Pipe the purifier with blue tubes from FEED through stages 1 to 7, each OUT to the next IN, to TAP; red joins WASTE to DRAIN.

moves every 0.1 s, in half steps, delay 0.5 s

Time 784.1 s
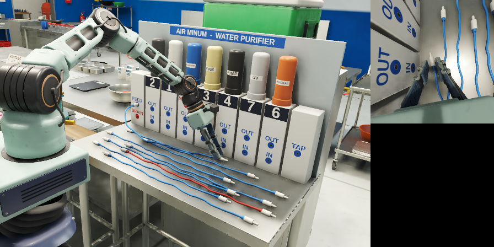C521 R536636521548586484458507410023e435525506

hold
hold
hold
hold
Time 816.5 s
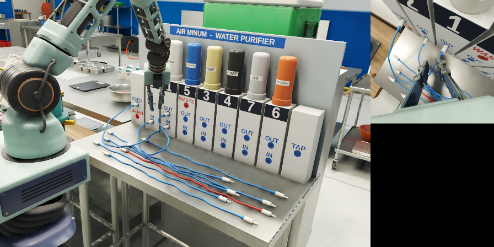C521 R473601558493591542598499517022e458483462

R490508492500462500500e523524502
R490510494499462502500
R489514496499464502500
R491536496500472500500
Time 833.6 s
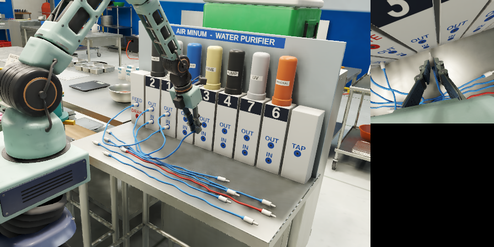C521 R514615531528591532576500435013e454483466

R503506503
hold
hold
R501504503
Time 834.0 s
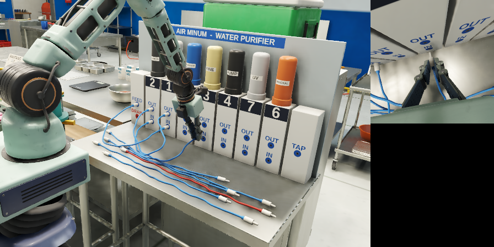C521 R515625535526591534579500439013e461491469

R503508508
R505508508
R506504507
R505502504
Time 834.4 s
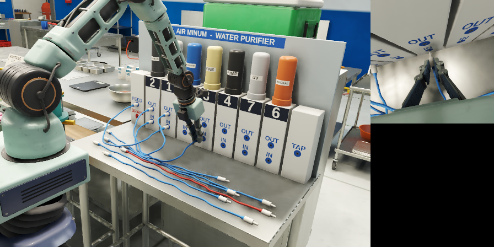C521 R516626536526591534579500439013e462493471

R503504503
R504502506
R504498506
R505498508
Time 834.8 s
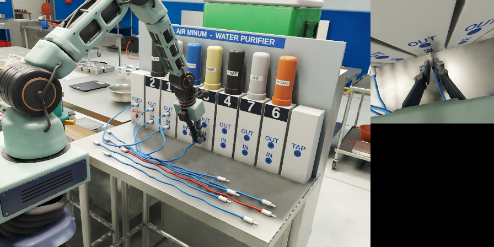C521 R517628538526591534579500439013e463495472

R507498509503500499500
R509498510
R510498513
hold
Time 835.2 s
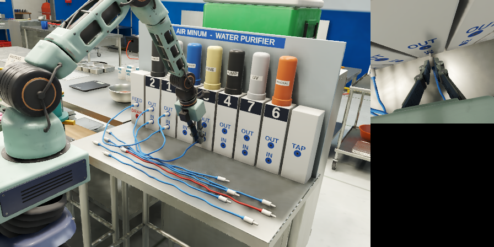C521 R518628538526591534579500439013e463496473

hold
hold
R510496513503500497500
R515494521504500495500
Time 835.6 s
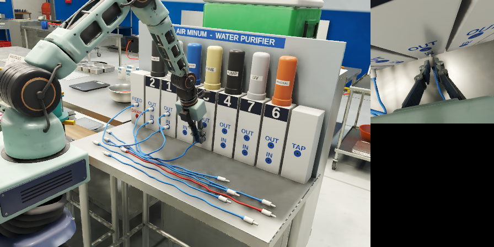C521 R518628539525591534579501439013e464496473

R520492527507500494500
R524490531509500493500
R529488537510500491500
R529486537510500491500
R527486536
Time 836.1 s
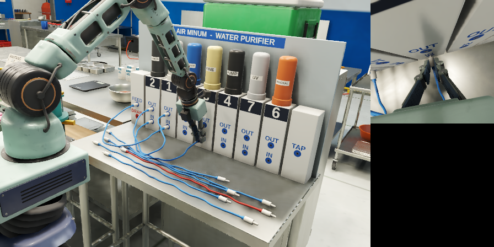C521 R519628540526591534579500439013e464497473

hold
R520490527507500494500
R512494518504500495500
R505496508503500499500
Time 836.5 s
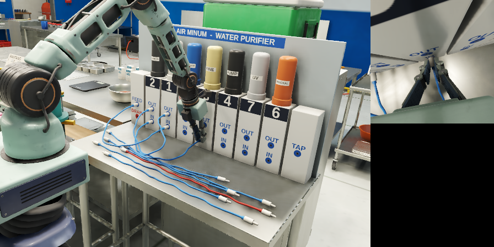C521 R520628541526590534579500439013e464498474

R498500499500500500500
R499500497
hold
hold
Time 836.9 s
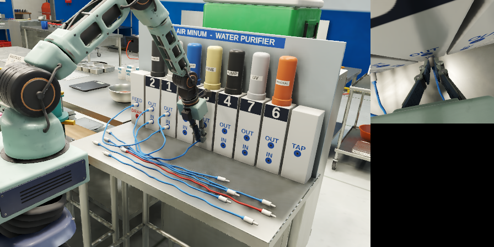C521 R520628541526591533579500439013e464498474

R500500500500498500513
R500496500
R496476494500500500500
R490454487
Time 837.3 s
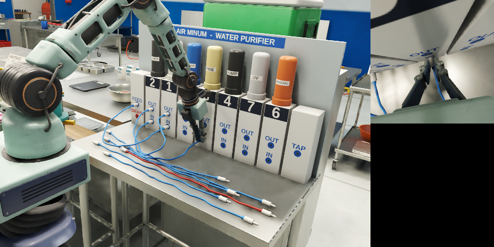C521 R520628541526591533579500439013e464497474

R488442480500502500496
R491442473500506500500
R494448466500518500500
R494452461499530502500
R496454455499536502500
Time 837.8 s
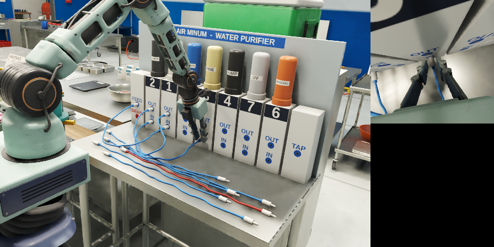C521 R519626540526591534579500439026e463496473

R499458452500538500500
R502464449500538500500
R505470448498538499500
R510480446498538499500
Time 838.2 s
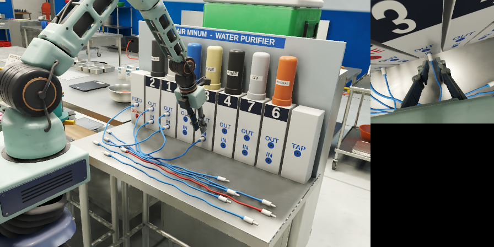C521 R517614535528590532575500434022e456486468

R514490447498536499500
R521500446500536500500
R522508444499536502500
R525514441497538501500
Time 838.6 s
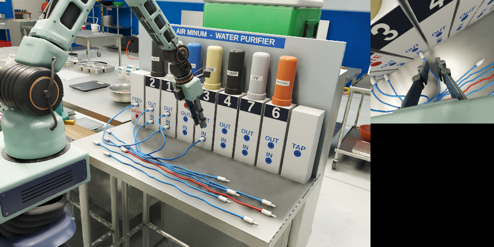C521 R517606526534590525558501418022e443480468

R527518442498538499500
R526518444500536500500
R526520444500536500500
R525524447498536499500e503532537
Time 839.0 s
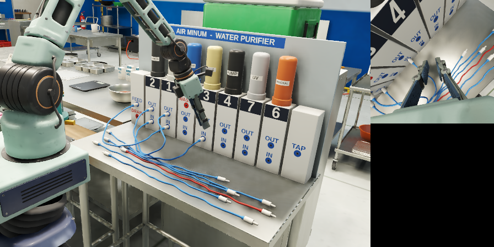C521 R520602513540590513530501405022e436479470

R522532455498536499500e505538543
R517542462500536500500e510544545
R515550467500536500500e512550546
R510556474498536499500e515556544
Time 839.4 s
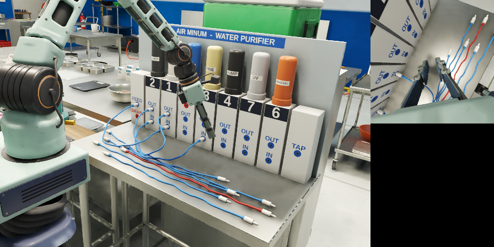C521 R526605500542591501502501400022e436482475

R507556481498532499500e514554540
R503554486500520500500e514546529
R501546492
R500526496
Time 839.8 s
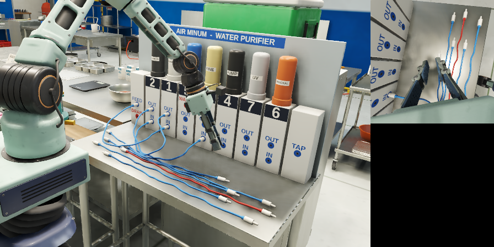C521 R530612490541591490475500403022e438490483

hold
hold
R499500502
hold
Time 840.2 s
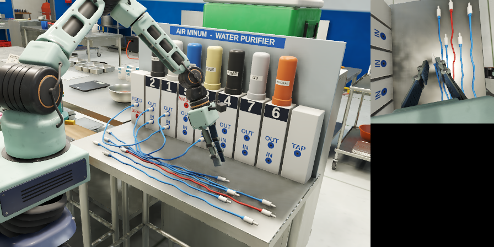C521 R532624485537591480454500411022e441501492

hold
R499500502
hold
hold
hold
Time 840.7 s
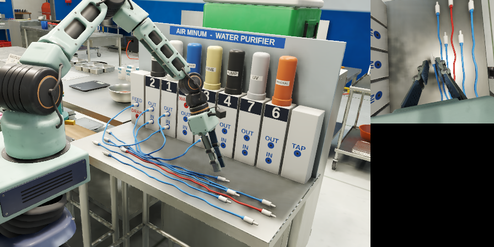C521 R532628485537591481454500411022e443503492

R503518499
R505534498501502498500
R507536498
R507530498
R506524496
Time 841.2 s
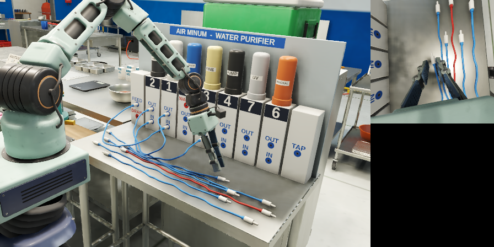C521 R532628485537591481454500411022e443503492

R503520497
R503512499
R500504500498500499500
hold
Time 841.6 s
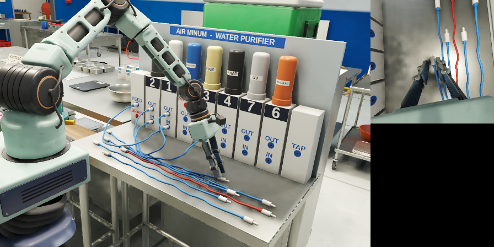C521 R533634485538591480453500412022e445507494

R500500500500500500477
hold
hold
hold
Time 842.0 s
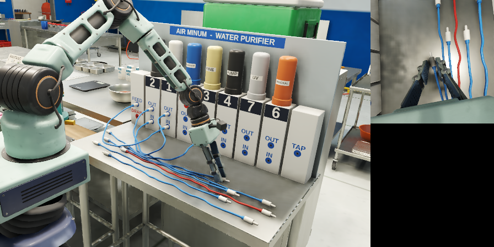C521 R534637484538590480453500411022e447510494

hold
hold
hold
hold
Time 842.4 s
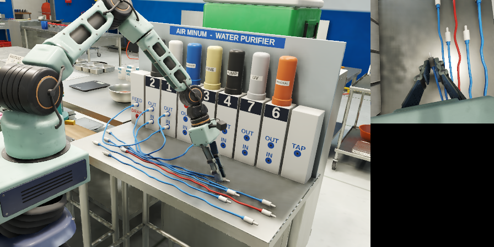C521 R534637484538590480453500411014e447510495

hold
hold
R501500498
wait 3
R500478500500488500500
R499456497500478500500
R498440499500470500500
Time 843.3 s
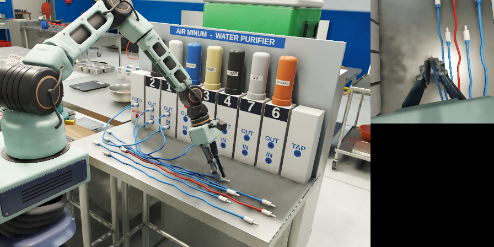C521 R534637484538590480453500411013e447510495

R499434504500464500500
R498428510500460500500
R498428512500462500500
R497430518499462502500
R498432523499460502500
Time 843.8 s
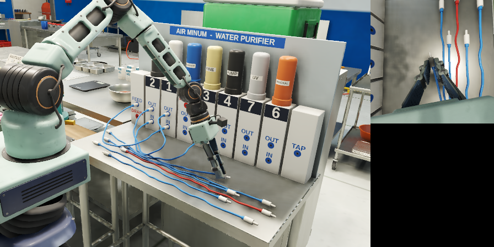C521 R534633484540590483461500408014e447504491

R499436525500460500500
R497442531500460500500
R495454541500460500500
R496470550500462500500
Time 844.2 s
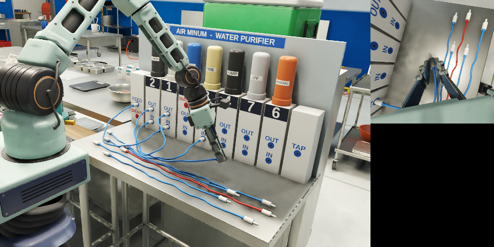C521 R533618486543590495488500401014e445489478

R495488558500462500500
R493502562500462500500
R496518561500460500500
R496532554502460501500
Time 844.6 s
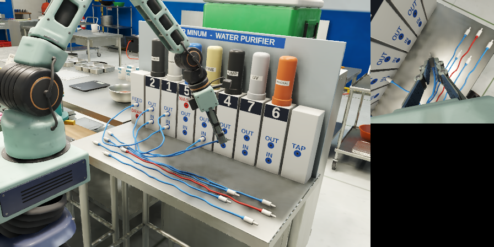C521 R532604492542590508518500402013e445478464

R500544545502460501500
R503554536502462501500
R505558530502464501500
R507556526500470500500
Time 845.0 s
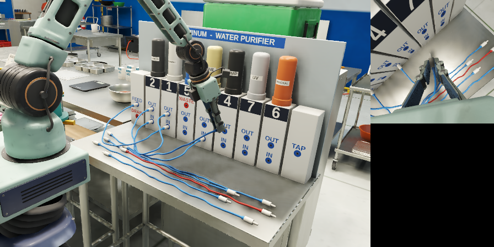C521 R531600504538590519545499411013e448477459

R510550523500482500500
R510548523
R513548522
R512542518
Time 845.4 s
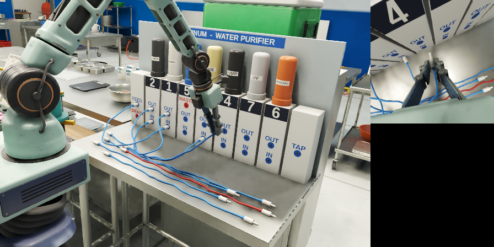C521 R531609514531591529569500428013e461482456

R507524509
hold
hold
R500500500
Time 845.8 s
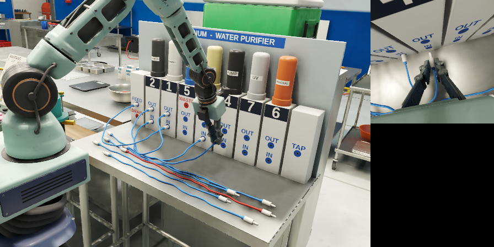C521 R533621519526591533579500439013e472491456

hold
R500500500499500502500
R500500500496498505500
R501500503491498507500
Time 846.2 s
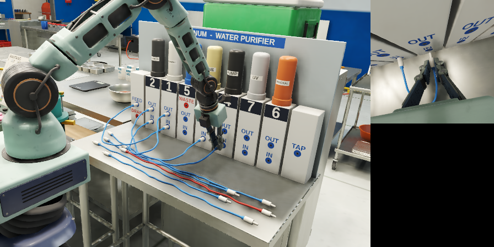C521 R535626522526591533579500439013e475496459

R502500505487498510500
R504500506485498511500
R503500503486498509500
R503502503489498506500
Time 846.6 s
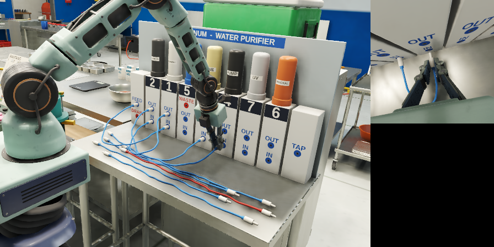C521 R535626522526591533579500439013e475496459

R502502505
R505506504
R504506506
R504506506
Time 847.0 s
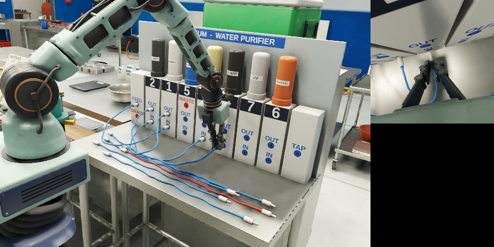C521 R535626523518595526580501440013e474498463

R504504506
R504502506
R504500506
R504498506
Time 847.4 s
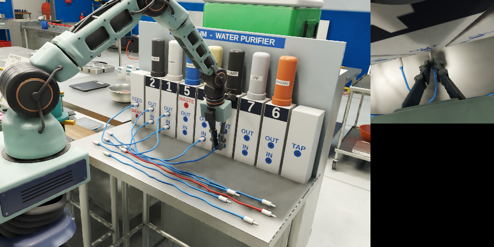C521 R536627523515597521581500441013e474501466

R505498508
R507498509503500499500
R508498512
R510498513
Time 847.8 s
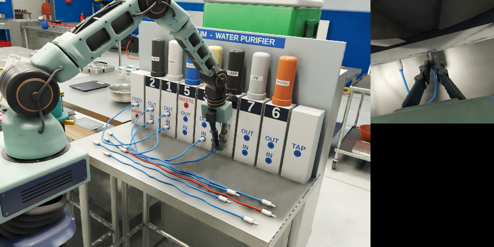C521 R537628525515596521581500441013e475502467

hold
hold
R502498505501500498500
R501500503500500500510
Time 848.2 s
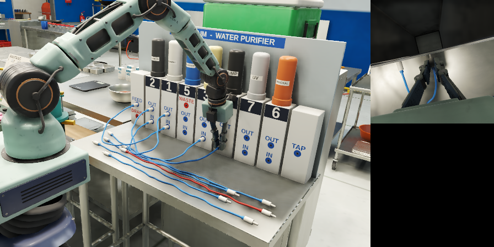C521 R537628525515597521581500441013e475503467

R500500500500500500508
R500500500
hold
hold
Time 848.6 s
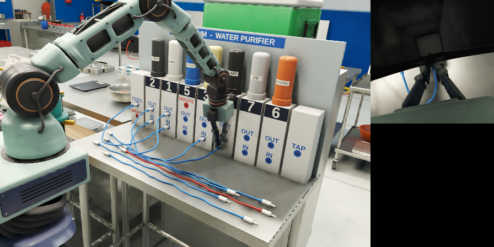C521 R538628526515597521581500441013e476504467

R498500499506502496500
R499500497509502493500
R498500495513502490500
R498502495515502489500
R497502497513502490500
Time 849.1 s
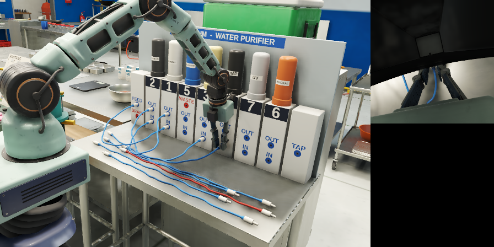C521 R538628526515597521581500441021e476504468

R498500499509502493500
R498500499506500496500
R501500498503500499500
R500500500
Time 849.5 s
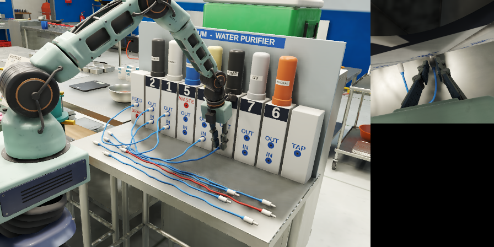C521 R538628526520594527580500440021e475501465

hold
hold
R501500498500500500478
hold
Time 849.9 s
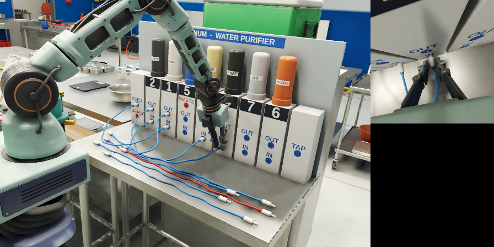C521 R537628525526591533579500439021e476499461

hold
hold
hold
hold
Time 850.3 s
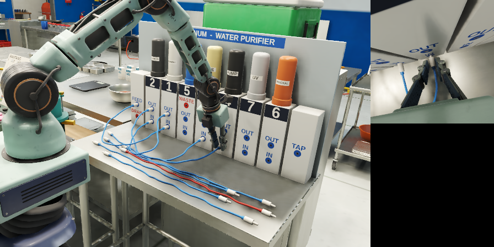C521 R537628526526591534579500439021e476499461

hold
hold
R508496512503500499500
R514494520504500495500
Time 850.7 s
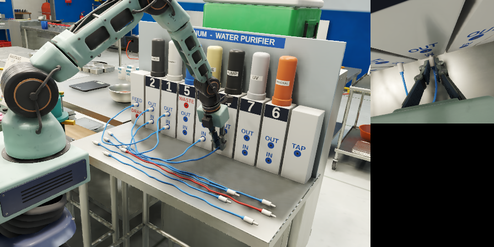C521 R537628525526591534579500439014e476499461

R519492529507500494500
R522490532507500492500
R525488535509498493500
R526486538510498491500
hold
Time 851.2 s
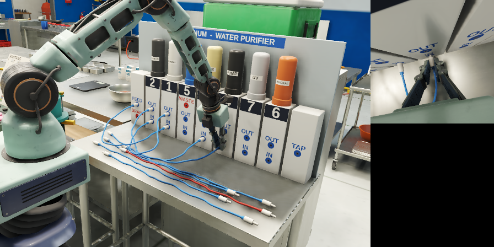C521 R537628525526591534579500439013e476499461

hold
R521490530507498492500
R514494518504500495500
R507496509501500498500
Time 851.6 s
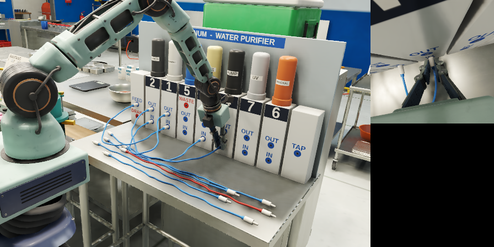C521 R538628527526590534579500439013e477500462

R500500500500500500500
R498500499
hold
hold
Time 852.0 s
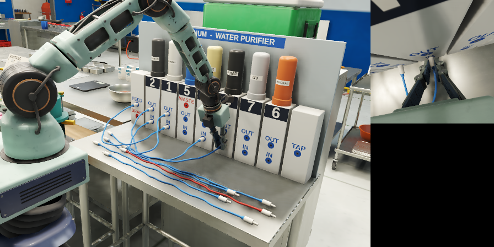C521 R538628527526590534579500439013e477500462

hold
hold
R497500497
hold
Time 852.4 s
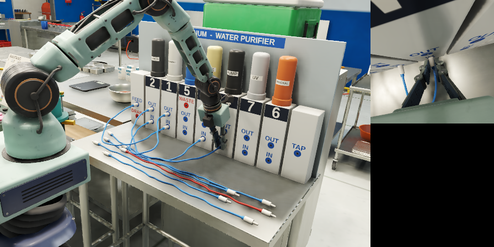C521 R538628527526591533579500439013e476500462

hold
R499500497500498500513
R499496497
R494476493
R487452489500500500503
R478438485500498500500
R467438485499494502500
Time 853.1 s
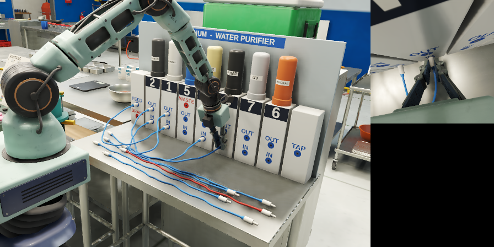C521 R538628527526590534579500439013e476500462

R449438489499484502500
R430438492500472500500
R415444497500468500500
R410452506500466500500
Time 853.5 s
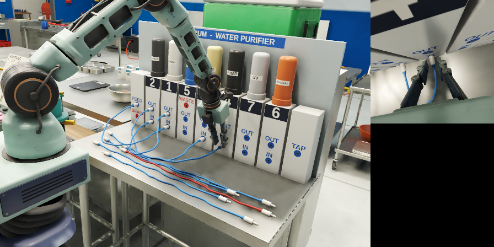C521 R537623525526590534579500439023e474496460

R405466517499464502500
R404478525499464502500
R406494537499466502500
R408504544499468502500
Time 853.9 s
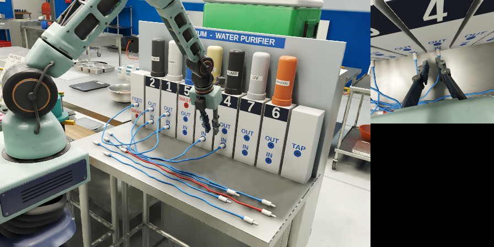C521 R526609523522590537586500449022e467485451

R409510546499468502500
R407512545500466500500
R406510547500466500500
R408510548500468500500
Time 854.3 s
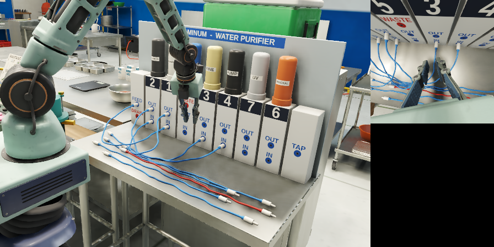C521 R506601526512590541596500472022e460477444

R409508546499470502500
R406508547501468503500
R408510548502468501500
R409510546500468500500
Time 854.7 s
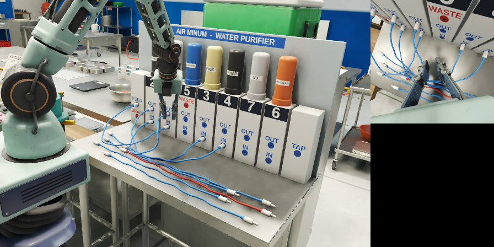C521 R488602534503591542600500493022e459478447

R406510547500466500500
R409508546500468500500
R406508543500468500500
R409510540502470501500
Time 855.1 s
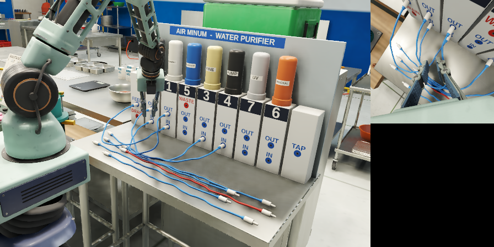C521 R466605545491591541598500520022e458480454

R430538531501476503500
R456568519500486500500
R480586507500494500500
R493588502502498501500
